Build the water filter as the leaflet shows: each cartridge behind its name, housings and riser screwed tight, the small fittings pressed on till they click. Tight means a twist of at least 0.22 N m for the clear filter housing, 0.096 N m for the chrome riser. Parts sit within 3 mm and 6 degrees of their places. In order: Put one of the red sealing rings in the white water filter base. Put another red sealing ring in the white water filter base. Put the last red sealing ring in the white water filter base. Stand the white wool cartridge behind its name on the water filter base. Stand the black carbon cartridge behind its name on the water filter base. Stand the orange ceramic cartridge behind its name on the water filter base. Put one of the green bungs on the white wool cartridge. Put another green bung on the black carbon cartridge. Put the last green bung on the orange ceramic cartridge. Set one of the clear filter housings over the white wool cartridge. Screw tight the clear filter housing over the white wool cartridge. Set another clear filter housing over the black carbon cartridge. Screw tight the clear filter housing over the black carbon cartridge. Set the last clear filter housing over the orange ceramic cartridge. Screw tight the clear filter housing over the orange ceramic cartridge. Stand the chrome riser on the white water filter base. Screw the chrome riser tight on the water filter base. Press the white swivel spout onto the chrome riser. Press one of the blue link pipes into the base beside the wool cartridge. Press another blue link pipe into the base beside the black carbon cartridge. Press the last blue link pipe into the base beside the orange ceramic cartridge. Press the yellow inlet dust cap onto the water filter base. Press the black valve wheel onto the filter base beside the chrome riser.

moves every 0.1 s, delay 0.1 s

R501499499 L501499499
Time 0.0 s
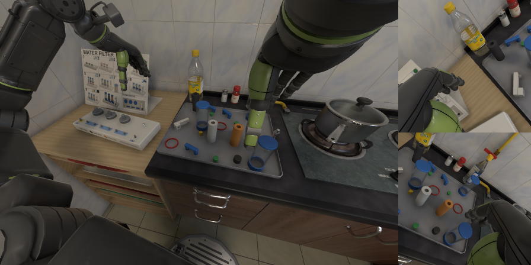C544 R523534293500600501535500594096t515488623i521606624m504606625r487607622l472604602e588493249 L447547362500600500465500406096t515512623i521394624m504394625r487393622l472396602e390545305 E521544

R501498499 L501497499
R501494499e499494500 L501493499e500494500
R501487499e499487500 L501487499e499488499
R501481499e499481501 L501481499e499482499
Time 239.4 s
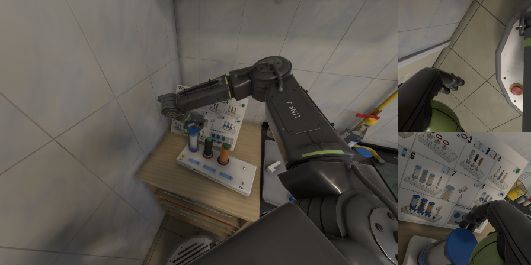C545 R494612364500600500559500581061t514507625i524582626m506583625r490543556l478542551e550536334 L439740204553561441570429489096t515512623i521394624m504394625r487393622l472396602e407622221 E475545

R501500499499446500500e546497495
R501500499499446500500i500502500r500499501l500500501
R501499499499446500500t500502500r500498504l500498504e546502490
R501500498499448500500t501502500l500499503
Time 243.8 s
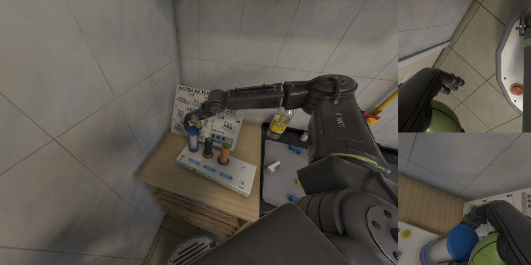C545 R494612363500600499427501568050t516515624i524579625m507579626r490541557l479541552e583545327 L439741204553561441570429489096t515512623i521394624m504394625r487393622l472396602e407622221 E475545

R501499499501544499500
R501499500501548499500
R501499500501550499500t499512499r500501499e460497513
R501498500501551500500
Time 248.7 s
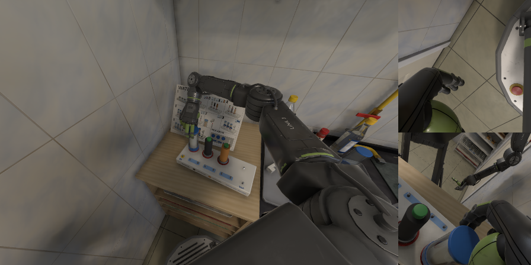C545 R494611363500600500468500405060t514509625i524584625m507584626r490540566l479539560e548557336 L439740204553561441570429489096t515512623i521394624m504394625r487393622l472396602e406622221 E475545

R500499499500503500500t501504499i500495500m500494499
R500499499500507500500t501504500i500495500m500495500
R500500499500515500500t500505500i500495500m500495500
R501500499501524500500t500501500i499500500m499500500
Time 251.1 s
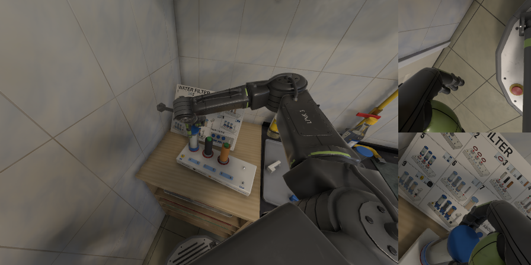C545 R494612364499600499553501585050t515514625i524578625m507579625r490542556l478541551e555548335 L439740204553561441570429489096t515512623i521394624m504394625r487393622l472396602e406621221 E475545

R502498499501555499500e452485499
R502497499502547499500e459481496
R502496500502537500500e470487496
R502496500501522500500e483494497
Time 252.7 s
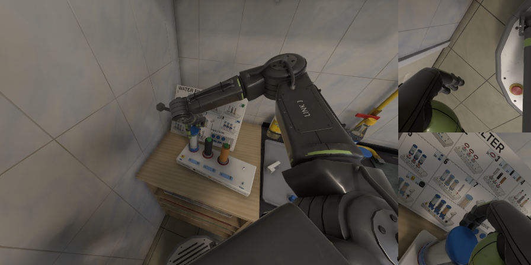C545 R494612364501600500525500597060t514509625i524583626m507584626r490541557l478541552e558535333 L439741204553561441570429489096t515512623i521394624m504394625r487393622l472396602e407622221 E475545

R502500499499449500500t501501500l501498505e546501491
R502500499499450500500r500500503
R501500499499451500500r500500502
R501500499499457501500r500500502l500500502e526500490
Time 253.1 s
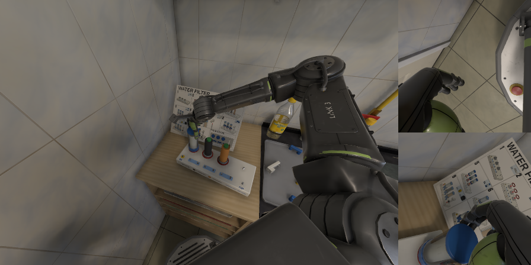C545 R494613363501600500452500588060t515509625i524584626m507584626r490540563l479539557e575537329 L438741204553561441570429489096t515512623i521394624m504394625r487393622l472396602e407622221 E475545

R501499500499464501500r500500502e514492492
R501498500499468501500r500500502l500500502
R500498500500470500500r500500502
R500499500500471500500e508517501
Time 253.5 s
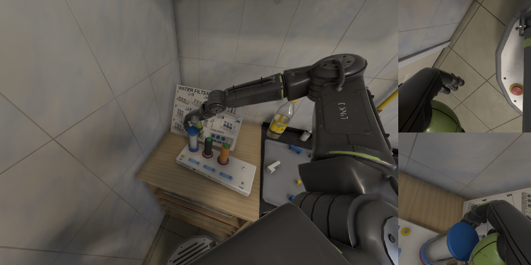C545 R494612363501600500416501554060t515510625i524584626m507584626r490540565l478539559e579535326 L439740205553561441570429489096t515512623i521394624m504394625r487393622l472396602e407622221 E475545

R500499499500471500500e508529503
R500500499500470501500e505536504
R499500498500466501500e500540505
R500500498499462500500
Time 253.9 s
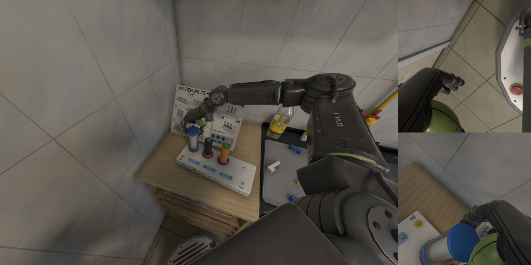C545 R494612363500600500401500512060t515510625i524584626m507584626r490540566l478539559e581549328 L438740204553561441570430489096t515512623i521394624m504394625r487393622l472396602e407622221 E475545

R500500499499457499500
R499499499500452500500
R499498498500449500500
R500498498500449500500
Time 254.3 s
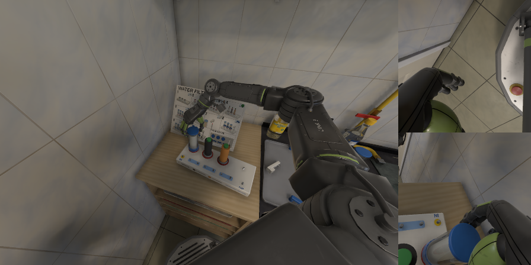C545 R494613364500600500411500454060t515510625i524584626m506584626r490540566l478539559e573556331 L438741204553561441570429489096t515512623i521394624m504394625r487393622l472396602e407622221 E475545

R500498498500455500500
R500498499500464499500e458498506
R500499499501477499500
R500498499501490499500
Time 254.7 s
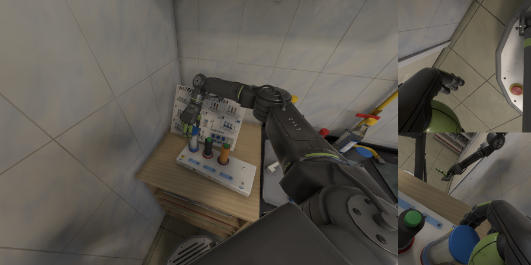C545 R494612363499600500455499411060t515510625i524584626m506584626r490540566l478539559e553557335 L439740204553561441570429489096t515512623i521394624m504394625r487393622l472396602e407622221 E475545

hold
hold
hold
hold
R500499499500502500500t500504500i500496500m500495500
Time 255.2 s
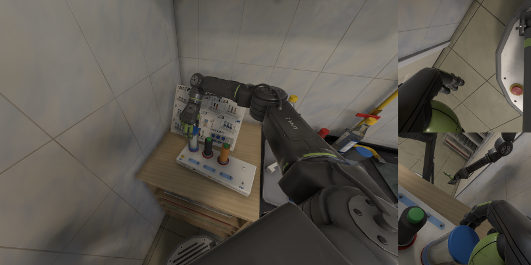C545 R494612363500600500457500410060t515510625i524584626m506584626r490540566l478539559e552557335 L439740204553561441570429489096t515512623i521394624m504394625r487393622l472396602e406622221 E475545

R500499499500506500500
R501499499501514500500t500504500i500496500m500495500
R501499499501521500500t500504500i500495500m500499500
R501499499500531500500t500499500i500495500
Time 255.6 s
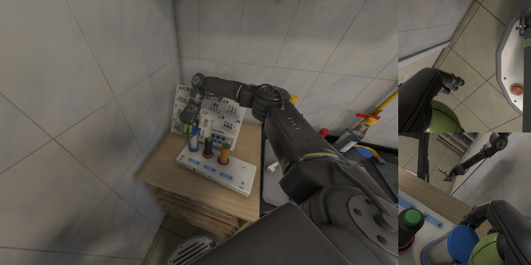C545 R494612363500600501444501417053t515513625i524580626m507580626r490540566l478539559e558557335 L439740204553561441570429489096t515512623i521394624m504394625r487393622l472396602e407622221 E475545

R501500499500539501500t501505499i500498499m500496499e539497493
R502500499501545501500t502516498i499494499m500491498r500500498l501501498
R502499500501549501500t503525495i498489498m499487496r500500497
R501499499500547501500t503525495i498487498m499486496r500500497l501500497e535489486
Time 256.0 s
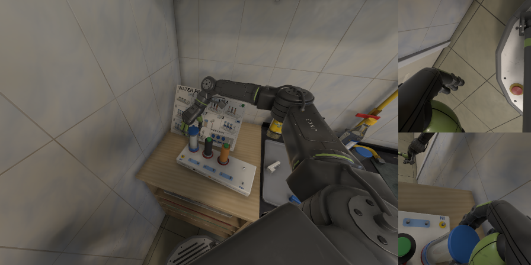C545 R494613363501600501407501462050t515515624i524579625m507579625r490540565l479539558e575556331 L439741204553561441570429489096t515512623i521394624m504394625r487393622l472396602e407622221 E475545

R501499499501543501500r500500497l500500498e524482490
R501499500501539500500r500500497l500500498
R501498500501536501500t501523495r500500497l500500498e510481494
R501498499501534501500r500500497l501501498
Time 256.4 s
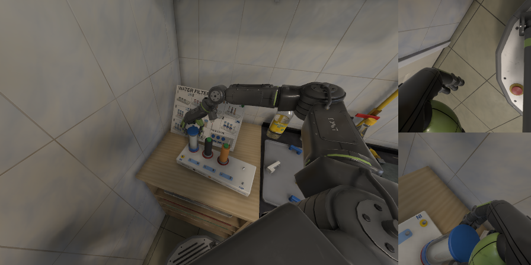C545 R493613363501600500401501516049t516515624i524579625m506579625r490540561l479540555e582550328 L438741204553561441570429489096t515512623i521394624m504394625r487393622l472396602e407622221 E475545

R501499499500533500500e503494498
R501499499500534500500r500501497l500501498
R501499499501536500500
R501499499501541500500
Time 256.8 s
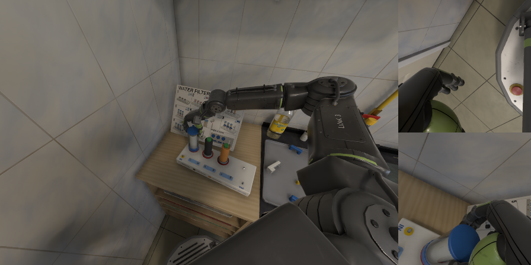C545 R493613363500600500426500567049t515516624i524579625m506579625r490541558l479541552e582546327 L439740204553561441570429489096t515512623i521394624m504394625r487393622l472396602e407622221 E475545

R501498499500547500500r499501499l500501499
R501498499501550500500
R500498500501551499500e457499514
R500498500501551499500t500523496r500502499
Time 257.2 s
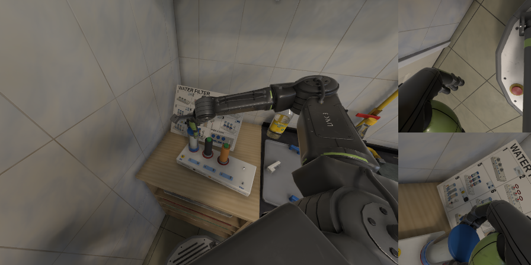C545 R493613363500600500476500597049t515516624i524579625m506579625r490542556l478542551e574547331 L439740204553561441570429489096t515512623i521394624m504394625r487393622l472396602e407622221 E475545

R501497500501551500500e454501509
R503497499501552500500t505524496
R501499498500487500500t511525496i498490499
Rt515524496i497489498
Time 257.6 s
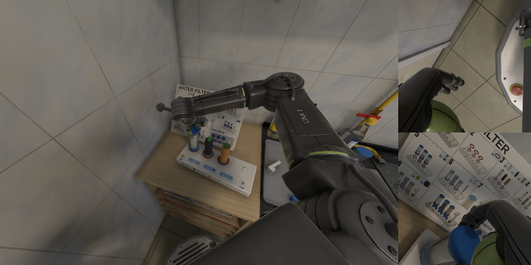C545 R494612363500600500548500588047t505516623i524577625m506578625r490543556l478542551e560548334 L439740204553561441570429489096t515512623i521394624m504394625r487393622l472396602e407621221 E475545

Rt512525495m501490498
Rt502525495i499486498
hold
R496499500500499500500
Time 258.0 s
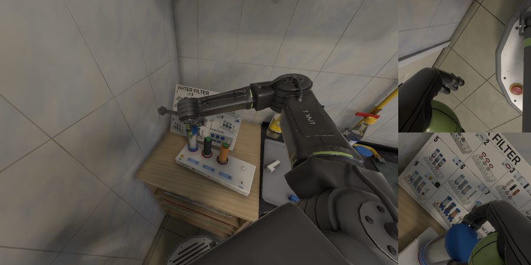C545 R493612364500600500521500598048t516515624i523579625m505576625r490543556l478542551e562548334 L438740205553561441570430489096t515512623i521394624m504394625r487393622l472396602e405621221 E475545

R496499499500501500500
R496499499501503500500t501525495
R496499500501506501500e493496501
R496499500500508501500e490499502
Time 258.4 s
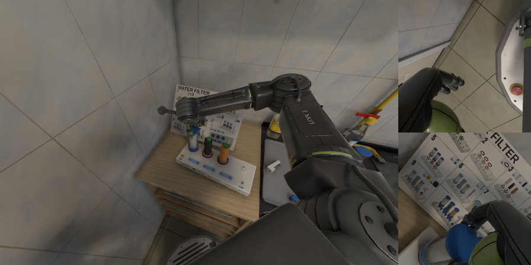C545 R493612364500600500526500597048t514515624i523579625m505577625r490543556l478542551e560547334 L438740205553561441570430489096t515512623i521394624m504394625r487393622l472396602e405621221 E475545

R496499500500509500500e490500502 Le503499500
R497499500501509501500
R497499499501510501500t508525495
R498499499500510500500
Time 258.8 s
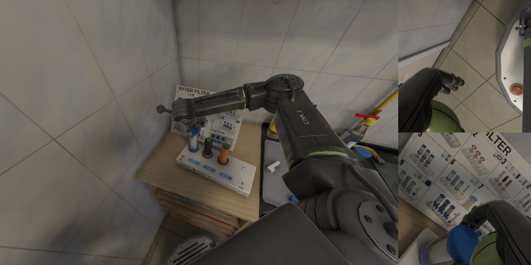C545 R493613364500600500539500592048t509515624i524578625m506578625r490543556l478542551e557548335 L438740205553561441570429489096t515512623i521394624m504394625r487393622l472396602e407622221 E475545

R498499499500510500500t512524496m500488497
R498499499500510501500t514524496
R499499499500508501500t516524496m499488497
R500499499500497500500t518525496i497488498
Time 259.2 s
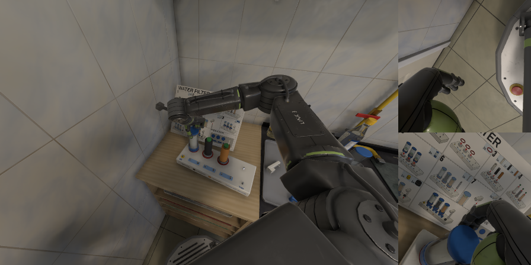C545 R493613364500600500552500585047t506516623i525577625m507578625r490543556l478542551e554549335 L438740204553561441570429489096t515512623i521394624m504394625r487393622l472396602e407622221 E475545

Rt519525495
R500499499
hold
Rt518525495
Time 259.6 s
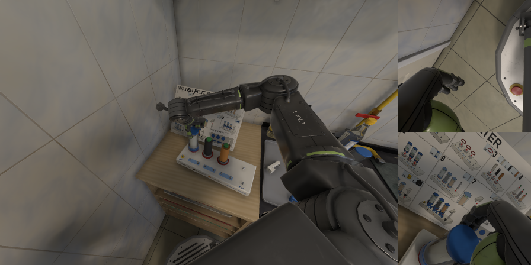C545 R494613364500600500548500588048t509515624i524578625m507578625r490543556l478542551e555549335 L438740204553561441570429489096t515512623i521394624m504394625r487393622l472396602e407622221 E475545

Rt510514499i498493499m499493499
Rt501501500i500499500m500499500
Rt500498500i500502500m500502500
R499499499t500497500i500504500m500504500
Rt502491500i500509500m500509500r500499502l500499501
Rt504487500i500512500m500513500r500498504l501498503
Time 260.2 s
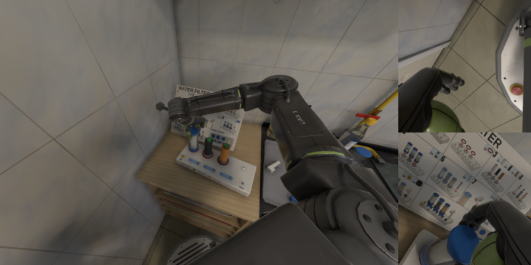C545 R493613364500600500548500587058t509510624i524583626m507583625r490543556l478542551e555549335 L439740204553561441570429489096t515512623i521394624m504394625r487393622l472396602e407622221 E475545

Rt505491500i500508500m500509500r500496505l501497504
Rt504497500m500503500r500499505l500499505
Ri499501500r500500504
Rr500501503l500500503
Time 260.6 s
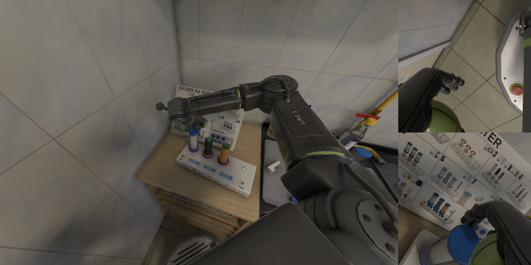C545 R493613364500600500549500587075t514502624i524591626m507591625r490540562l478539556e555549335 L439740204553561441570429489096t515512623i521394624m504394625r487393622l472396602e407622221 E475545

Rt501500500r500500502
Rr500500502l501500502
R501494499
R501485499
R501478500
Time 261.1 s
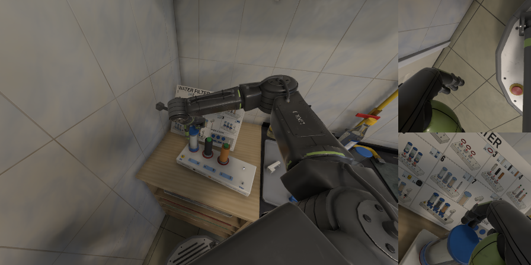C545 R494612363500600500549500587075t515502624i523592626m507591625r490541565l479539559e555549335 L439740204553561441570429489096t515512623i521394624m504394625r487393622l472396602e407622221 E475545

R503475500
R510477503r500499501
R521482508e519489496
R531487513
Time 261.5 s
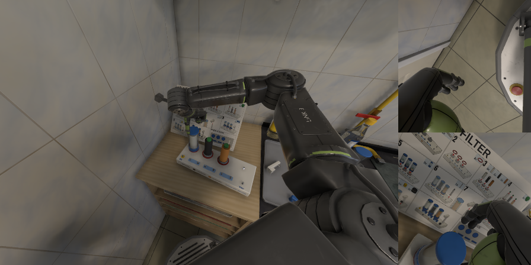C545 R495603364500600500548500588075t515502624i523592626m507591625r490540566l479539560e558545334 L439740204553561441570429489096t515512623i521394624m504394625r487393622l472396602e407622221 E475545

R537492516
R535495515
R529497512
R519498508
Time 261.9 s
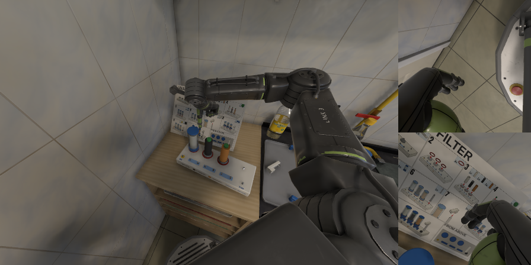C545 R511599371500600500548500587075t515502624i523592626m507591625r490540566l479539560e573544331 L438741204553561441570429489096t515512623i521394624m504394625r487393622l472396602e407622221 E475545

R508499503
hold
hold
hold
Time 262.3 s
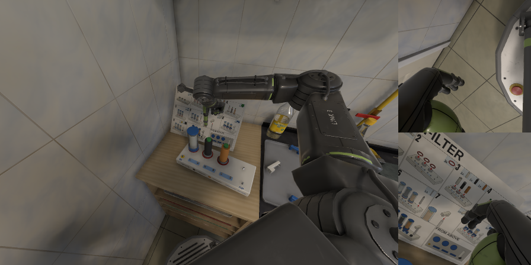C545 R514599373500600501548500588075t515502624i523592626m507591625r490540566l479539560e575544330 L439741204553561441570429489096t515512623i521394624m504394625r487393622l472396602e407622221 E475545

hold
B499499492
B496497478
B494495461
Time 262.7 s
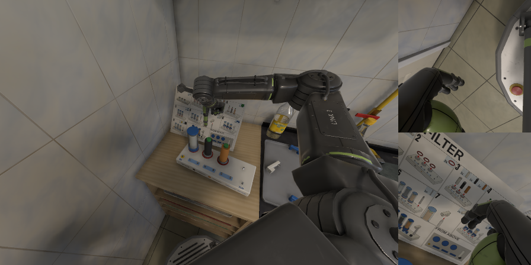C545 R514599373500600500548499587075t515502624i523592626m507591625r490540566l479539560e577544329 L439741204553561441570429489096t515512623i521394624m504394625r487393622l472396602e408622222 E475545

R503498498500500500500 B491493448
B489491438
B488490432
B489491431
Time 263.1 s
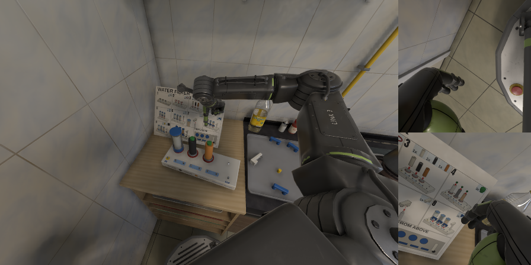C545 R514599372501600500548499587075t515502624i523592626m507591625r490540566l479539560e575544330 L439741204553561441570429489096t515512623i521394624m504394625r487393622l472396602e407622221 E475545

B489492435
B491493445
B493494457
B496496473
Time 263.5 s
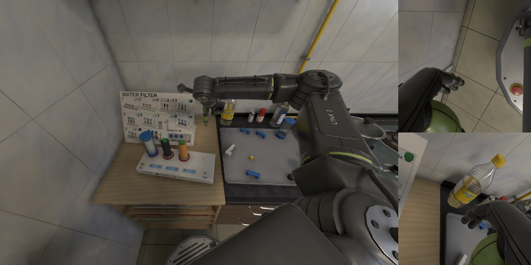C545 R514599373500600500548500588075t515502624i523592626m507591625r490540566l479539560e576544329 L438740205553561441570430489096t515512623i521394624m504394625r487393622l472396602e407622222 E475545

B498498489
hold
hold
hold
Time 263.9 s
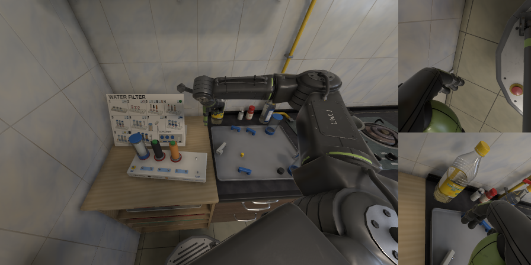C545 R514599373500600500548500588075t515502624i523592626m507591625r490540566l479539560e574544330 L438741204553561441570429489096t515512623i521394624m504394625r487393622l472396602e407622221 E475545

hold
hold
hold
hold
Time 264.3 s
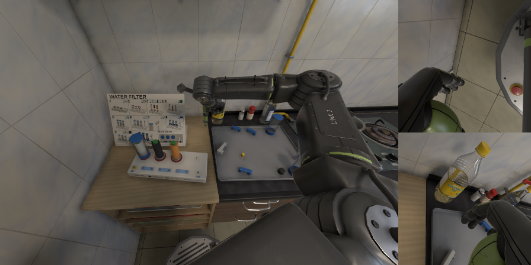C545 R514599373500600500548500587075t515502624i523592626m507591625r490540566l479539560e575544330 L438741204553561441570429489096t515512623i521394624m504394625r487393622l472396602e407622221 E475545

R502499500
R511499502500501500500
R524499505500502500500
R537499509500503500500
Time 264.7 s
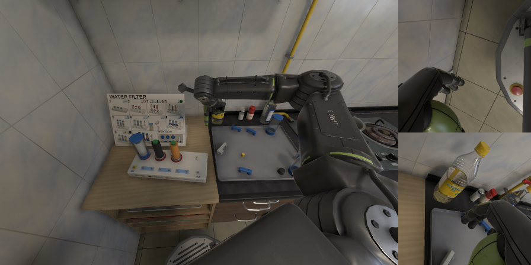C545 R517599374501600500549500587075t515502624i523592626m507591625r490540566l479539560e579544329 L439741204553561441570429489096t515512623i521394624m504394625r487393622l472396602e407622221 E475545

R547499512500504500500
R552499514500505500500
R554499514500506500500e531502481
R554499514500507500500
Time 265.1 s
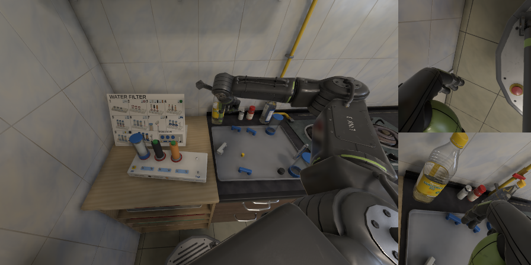C545 R537599379500600500555500584075t515502624i523592626m507591625r490540566l479539560e592546321 L438741204553561441570429489096t515512623i521394624m504394625r487393622l472396602e407622221 E475545

R554498514500507500500
R553498514501507500500
R553499514501508500500
R553499514500508500500
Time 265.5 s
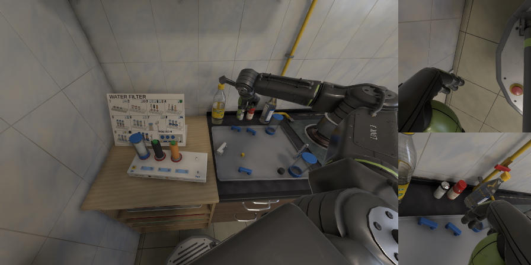C545 R558599385500600500562500578075t515502624i523592626m507591625r490540566l479539560e600548315 L438740204553561441570430489096t515512623i521394624m504394625r487393622l472396602e406622221 E475545

R554499514500508500500
R553498513501508499500e511500488
R553498513501508499500
R553498513501508500500
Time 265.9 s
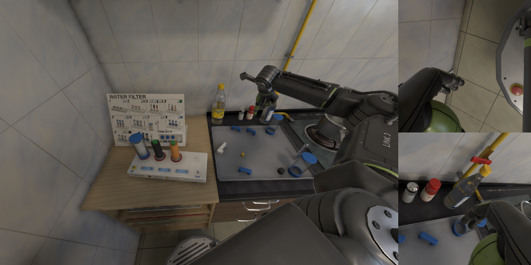C545 R581599391500600500571500570075t515502624i523592626m507591625r490540566l479539560e605550310 L438740205553561441570430489096t515512623i521394624m504394625r487393622l472396602e406622221 E475545

R553501513500507500500
R553506513500507499500
R549512513501507499500
R540522510501507499500
